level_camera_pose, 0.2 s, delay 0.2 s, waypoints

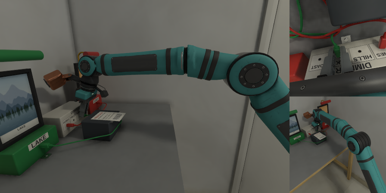R -288 257 616, -32 95 3, -11 0 -99, 12. Camera 308, -1 28 96, 100 2 0
R428564404468595503489500401012

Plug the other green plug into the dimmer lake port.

R426564404465594504489500401000
